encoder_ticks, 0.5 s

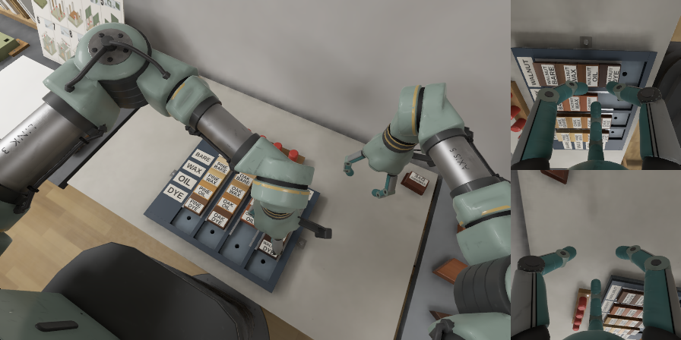R joints 88 32 -91 70 -125 106 22, 608 -233 88, 0 0 -100, -96 29 0, 67, tips 0 -41 146, 36 21 147, -36 21 147. L joints 98 -2 -104 101 -110 89 -74, 385 -91 89, 0 0 -100, -86 -52 0, 31, tips 0 26 146, 19 -11 145, -20 -11 145. Torso joints 388. Base. Camera 234 -137 655, 40 24 -88, 48 -87 -2
3048,2407,1014,2840,630,3253,2293,67,0,-41,146,36,21,147,-36,21,147,3168,2030,864,3196,793,3056,1204,31,0,26,146,19,-11,145,-20,-11,145,388,0,0,2048

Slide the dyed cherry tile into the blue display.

3050,2404,1013,2845,628,3256,2300,67,0,-42,146,36,21,147,-36,21,147,3169,2038,865,3207,791,3054,1208,39,0,28,146,25,-14,146,-24,-14,146,388,7,-56,2151
